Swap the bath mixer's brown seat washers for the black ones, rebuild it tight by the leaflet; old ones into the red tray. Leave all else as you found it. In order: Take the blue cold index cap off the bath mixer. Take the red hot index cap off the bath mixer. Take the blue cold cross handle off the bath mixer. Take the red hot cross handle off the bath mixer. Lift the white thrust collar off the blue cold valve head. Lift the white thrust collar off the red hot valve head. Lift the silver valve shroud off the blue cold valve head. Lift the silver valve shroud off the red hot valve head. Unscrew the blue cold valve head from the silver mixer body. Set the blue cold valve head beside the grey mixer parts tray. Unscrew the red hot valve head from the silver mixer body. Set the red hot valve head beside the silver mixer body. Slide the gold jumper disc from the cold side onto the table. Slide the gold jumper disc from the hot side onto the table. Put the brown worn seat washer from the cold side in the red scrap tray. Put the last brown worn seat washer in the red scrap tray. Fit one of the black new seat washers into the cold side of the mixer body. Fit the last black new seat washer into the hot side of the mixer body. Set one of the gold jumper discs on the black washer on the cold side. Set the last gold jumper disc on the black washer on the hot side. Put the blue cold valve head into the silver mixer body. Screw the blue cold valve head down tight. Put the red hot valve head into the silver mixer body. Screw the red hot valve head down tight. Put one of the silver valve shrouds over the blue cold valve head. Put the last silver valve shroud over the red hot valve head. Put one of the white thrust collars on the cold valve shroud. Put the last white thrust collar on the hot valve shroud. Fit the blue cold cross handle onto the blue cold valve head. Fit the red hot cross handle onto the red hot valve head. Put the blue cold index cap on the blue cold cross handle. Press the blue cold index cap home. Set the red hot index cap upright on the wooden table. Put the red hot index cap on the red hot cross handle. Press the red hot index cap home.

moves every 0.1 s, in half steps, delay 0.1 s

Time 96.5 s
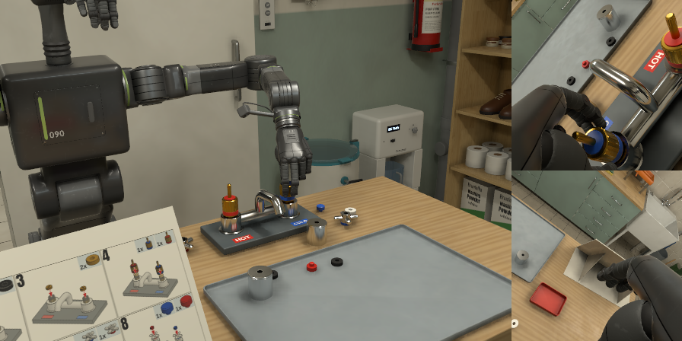C520 R429515500500600500546500411096t515488623i521606624m504606625r487607622l472604602e350508508 L514616536500600501494499600038t515480625i524427625m507427625r490459564l478460557e501564636

L498496499499592502500l500500501
L498498499499600502500t500496500i499504500m500504500l501501502e515488426
L498498499498608499500t500490500i499510500m500509500
L498496499498600499500t500488500i500513500m500512500
L496498499500564500500t500497499i500502499m500501499
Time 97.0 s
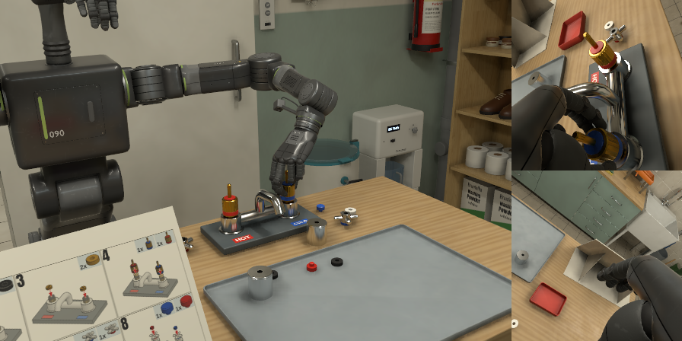C520 R429516500500600500546500411096t515488623i521606624m504606625r487607622l472604602e350508508 L514616536500600500571500571031t515476625i524430626m507430626r490459566l479461560e504561621

L497498501500514500500t501484495i499506497m499504497r500500498l500499498
L499498504500452500500t502472490i498511496m499508495r500500497l500500497
L498496503500408500500t502474491l501500497e495502585
L496496502501394498500t502480494i498510497m500508497r500500497l501500497
L496496499499396497500t503477492i498513496m500511496r500500497
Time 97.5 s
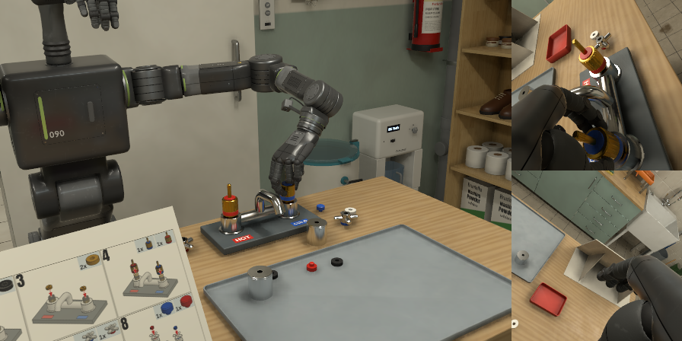C520 R429515500500600500547500411096t515488623i521606624m504606625r487607622l472604602e350508508 L514616536500600501567500574027t514473624i524431626m506431625r490459563l479461557e504562622

L496496499498404499500t504474491i498514496m500512496l500500498
L497496501498412499500t505473490i498515496r500500497l500500498
L497496501498416499500l500500498
L496496499498416499500m499512495r499500497l500499498
L496496499500416500500
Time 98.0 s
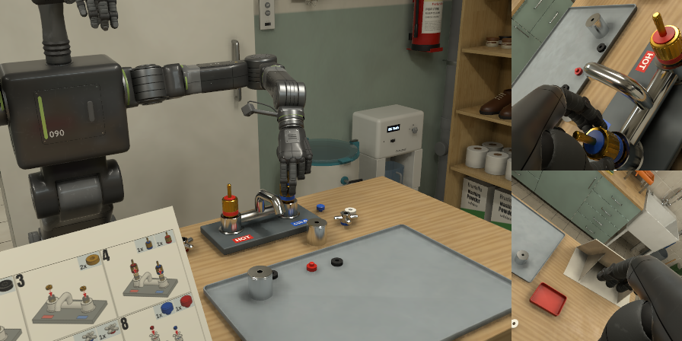C520 R429515500500600500546500411096t515488623i521606624m504606625r487607622l472604602e350508508 L514616536500600501490499600027t515473624i524431625m507432625r491460559l479461553e500564637

L497496498501416498500
L497496498501412498500i498515495m500512496r500499499l500499499e511484464
L498496499501404498500
Re501498503 L498496499501396498500e514472423
L498496499501388498500r500499499l500499499
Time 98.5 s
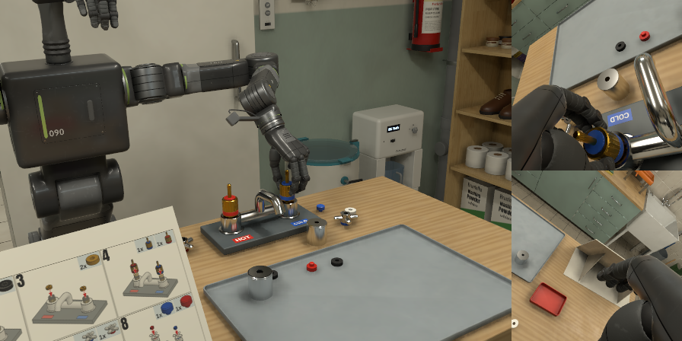C520 R429515500500600500546500411096t515488623i521606624m504606625r487607622l472604602e350507508 L514616536499600500423499564027t515473624i524431625m506432624r490459557l478459552e502562631

L499496497501384498500
L501496498503382499500e502476384
L500496500503384499500
L500496500503388499500t503477492i499511497m500508497r500499500e489482400
L500496500503428499500t501491498i499504499m500503499
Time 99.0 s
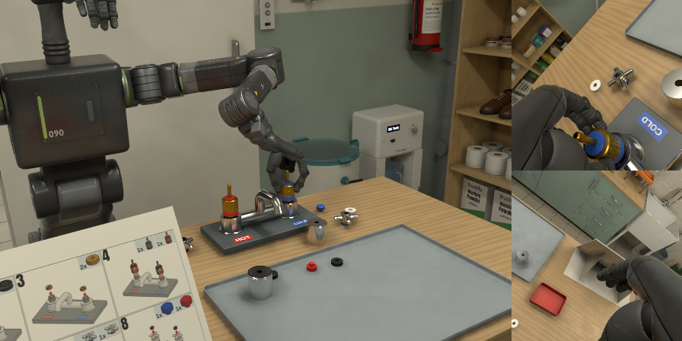C520 R428516500500600500546500411096t515488623i521606624m504606625r487607622l472604602e350507508 L514616536499600499405499468027t515474624i523432625m506433624r490458556l478458551e504556605

L500496500503478499500t501500500i500499500m500499500r500501500
L499496502501538498500t501501500i500498500m500499500r500501500
L499496502500586500500t501501500i500498500m500498500e508498568
L498498503500610500500t501501500i500497500m500498500
L496496502500616500500t500502500m500497500
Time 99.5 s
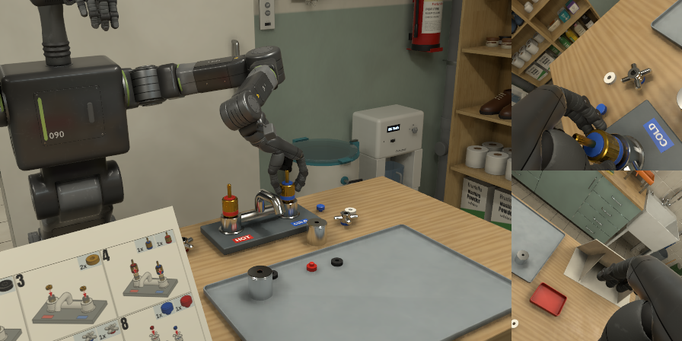C520 R429516500500600500547500411096t515488623i521606624m504606625r487607622l472604602e350508509 L514616536500600500406500465032t515477624i524430625m506431624r490458556l478458551e504555604

L496498502500616500500i500499500m500499500
L497496501500614500500t500502500m500499500r500500501l500500501
L497496501500610500500m500499500r500500503l500501503
L497498501500604500500i500499500r500501504l501503504
L497498501497598501500r500501507l500501504
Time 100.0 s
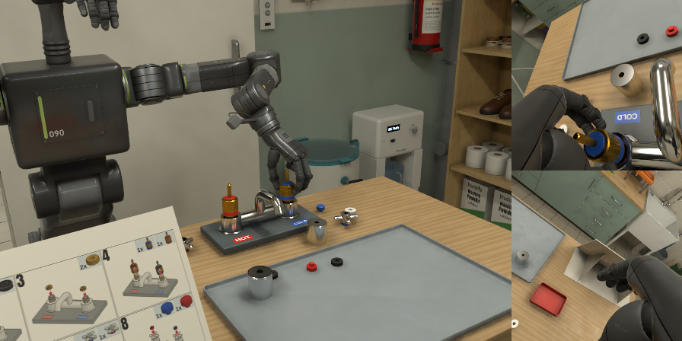C520 R429515500500600500546500411096t515488623i521606624m504606625r487607622l472604602e350507508 L514616536500600501420499560037t515480624i524428625m506428625r490459558l478459552e502561629

L497496501497590501500i500499501m500499501l500500502
L500496500497588501500r500500504l500500502
L501496498497584501500r500500502
L500498500499584502500l500500502
Re505500503 L498498499500586500500r500500501e510486466
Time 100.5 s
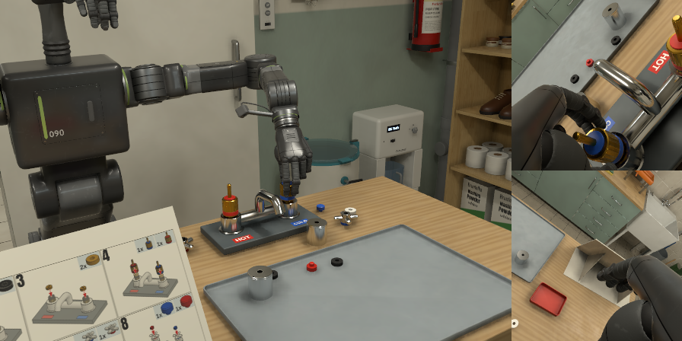C520 R429515500500600500546500411096t515488623i521606624m504606625r487607622l472604602e350507508 L514616536500600500489500599038t515480624i524427626m506427625r490460565l478460556e500564637

L498496499500592500500t500499500l501500502
L498494499498596499500
L496498499499604502500
L496498499499606502500t500498500i500504500m500503500l500501501
L498496499499576502500t500493500i500509500m500508500
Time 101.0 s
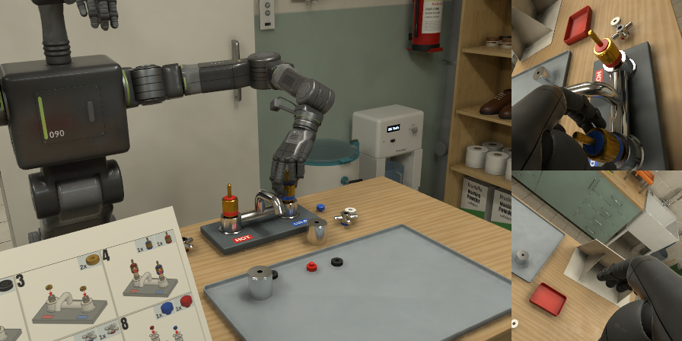C520 R429515500500600500546500411096t515488623i521606624m504606625r487607622l472604602e350507508 L514616536500600500566499575038t515479624i524427626m506427625r490460566l479460559e504561622

L497496501500538500500t500489500i500512500m500512500
L498498503501512498500t500489500i500502499m500506499
Lt500495498i499505498m500502498
Lt501483495i498511496m500507496r500500498l500499498
Lt503473490i498518495m500514494r500500497l501500497
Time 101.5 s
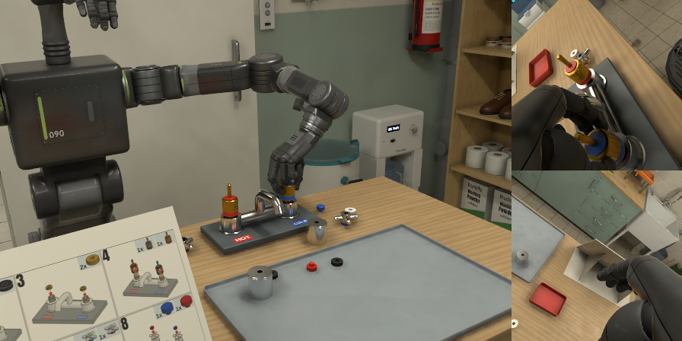C520 R429515500500600500546500411096t515488623i521606624m504606625r487607622l472604602e350507509 L514615536500600500588500547029t515475625i524431626m506432626r490460566l479461560e504561613

Lt504470489i498519494m499515494l501499497
L496498502500480500500m499515494r500500497l501499497
L496498502501436498500r500500497
L498496503501402498500r500500497l500500498
L498496503500392500500r500500497l500500498
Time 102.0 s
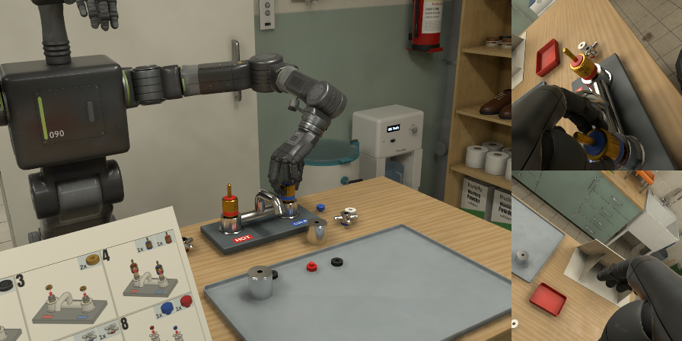C520 R429516499500600500546500411096t515488623i521606624m504606625r487607622l472604602e350507509 L514616536500600501578500563026t515474624i525433626m506433625r490460562l479460555e504561618

L499498502498398499500
L497498501498406499500r500499497l500499498
L497496501498412499500
L497498501500416500500
L497498501501416498500r499499499l500499499
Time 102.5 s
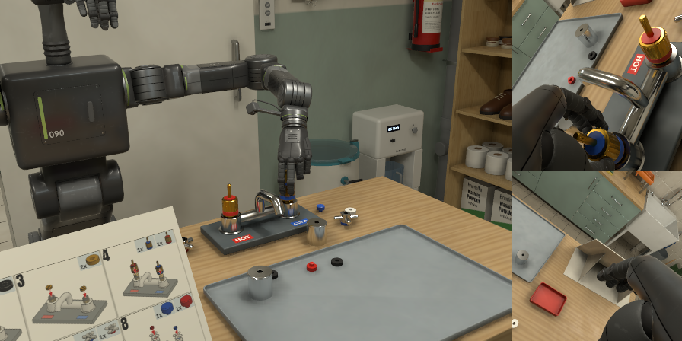C520 R429515500500600500546500411096t515488623i521606624m504606625r487607622l472604602e350507509 L514615536500600500502500600026t515474624i525433626m506433625r491459557l479459552e501564635

L496498502501418498500
L497498501500414500500e507490483
L497498501500406500500t505471489r500499499
L497498501501398498500e516478436
L497498501501392498500
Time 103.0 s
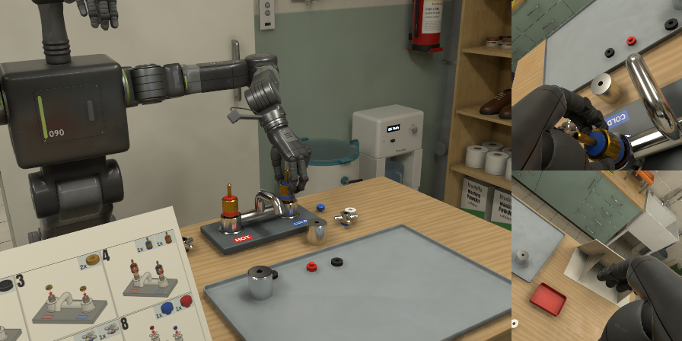C520 R429515500500600500547500411096t515488623i521606624m504606625r487607622l472604602e350507508 L514615536499600500432500573026t515474624i525433626m506434625r490458556l478458551e501563633

L498498499501388498500e513470396
L498498499503384499500
L498498499503382499500m500512495e500474383
L498498499502382501500
L498496499502396501500t503479494i498511497m500508497e489488411
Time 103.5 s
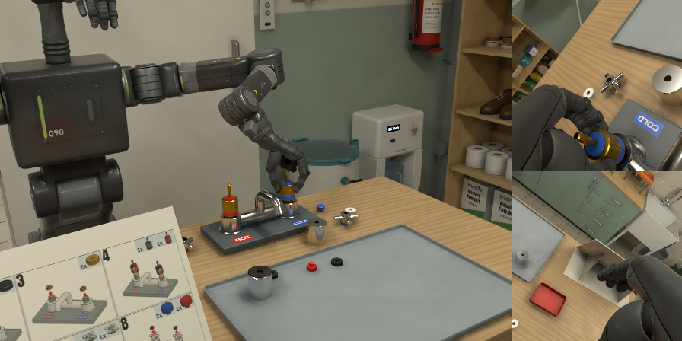C520 R428515500500600500546500411096t515488623i521606624m504606625r487607622l472604602e350507508 L514615536500600500401500483026t515475624i525433625m506435625r490457556l478458551e504557609

L498498499502442501500t501495499i499502499m500502499
L497498501500496500500t501500500i500499500m500499500
L497498501500554500500t502501500i500498500m500499500
L497498501502594501500t502501500i500498500m500498500e510502576
L497498501502612501500t500502500i500497500m500498500
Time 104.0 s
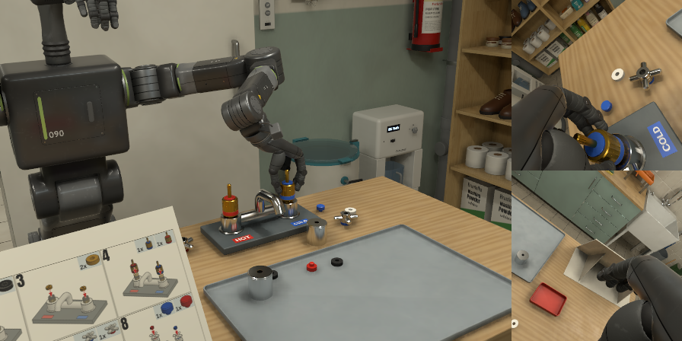C520 R429516500500600500547500411096t515488623i521606624m504606625r487607622l472604602e350507509 L514615536500600500411500454030t515477624i524432625m506433625r490457556l478458551e503555601

L496496502500614500500t500504500i500495500m500495500r500501502l500501501
L496498502499614502500t499503500r500503503l500500503
L497496501499614502500t500501500r500502506l500501504
L497496501497606501500t500499500i499500500r500501504l501503504
L497496501497602501500r500500503l501502505
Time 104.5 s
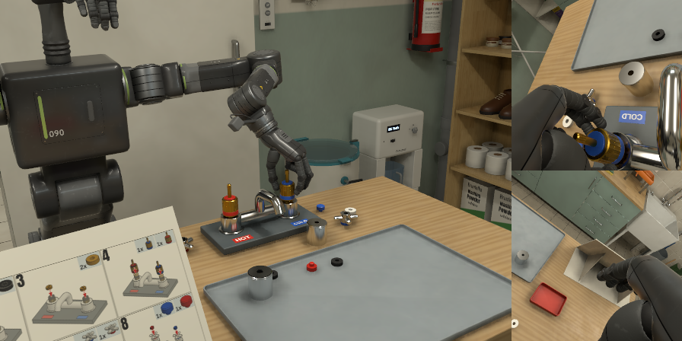C520 R429515500500600500546500411096t515488623i521606624m504606625r487607622l472604602e350507508 L514615536500600501413499549039t515481624i524427625m506427625r490460560l478459554e503560626

L498496499497594501500r500500502
L498496499497590501500r500500502
L498498499499586502500r500500502l500500501
L500496500499584502500m501500500r500500502l500500501
Re502500504 L498496499499584502500r500500502e507490478
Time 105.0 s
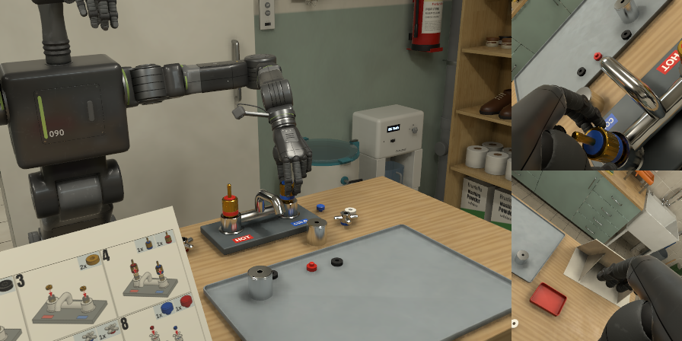C520 R429515500500600500546500411096t515488623i521606624m504606625r487607622l472604602e350507508 L514616536500600501479499598038t515480624i523427625m506427625r490460564l479461559e500564637

L498496499499588502500
L499494497497592501500
L498498499499600502500t500496500i500504500m500503500
L497498501500608500500t500491500i500509500m500509500
L496496499500600500500t500488500i500512500m500512500
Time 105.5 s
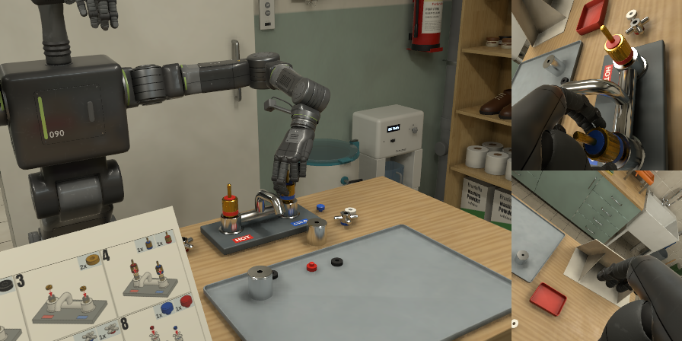C520 R429515500500600500546500411096t515488623i521606624m504606625r487607622l472604602e350507509 L514615536500600501555499583036t515479624i523428625m507428625r490460566l479461560e503562626

L496498499500564500500t500497500i500501500m500501500
L499498502500514500500t500487496i499505498m499504497r500499498l500500499
L499500504500452500500t501474491i498509496m499508495r500500497l501500497
L498498503501408498500i498511496m499510495r500500497
L497496501499394497500t502479493m500510496r500500497l501499497
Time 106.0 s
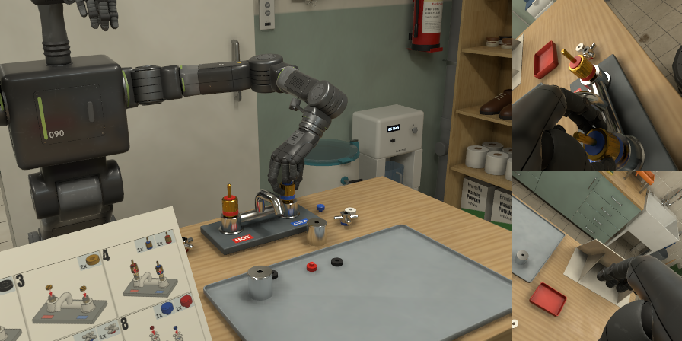C520 R429516500500600500547500411096t515488623i521606624m504606625r487607622l472604602e350507509 L514615536500600501574500567027t515473624i524432625m506431625r490460564l479461558e504562622

L497496501498396499500t503478493i498513497m500512496r500500497
L498496499498404499500t504475491i498514496m500513495r500500497l500500498
L498496499498412499500t504473490i498515496m500514495r500500497l500500498
L498496499498416499500l500500498
L498496499500418500500r500499498l500499498
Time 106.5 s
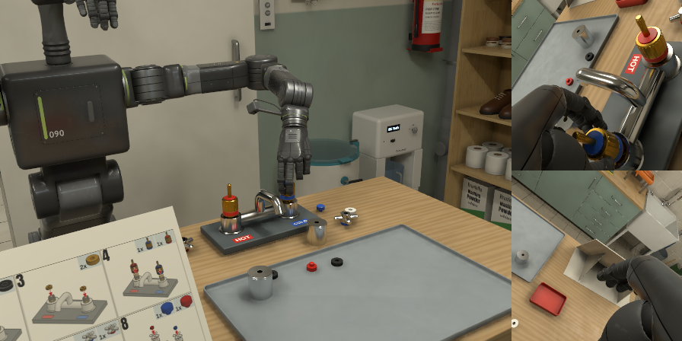C520 R428515500500600500546500411096t515488623i521606624m504606625r487607622l472604602e350507509 L514615536500600501505499600027t515473624i524432625m506431624r490460560l479460554e501564635

L498496499500416500500r500499498l500499498
L498496499500414500500e505490484
Re506504499 L498496499501406498500
Re506506499 L498496499501400498500r499499499l500499499e514478442
L498498499501392498500
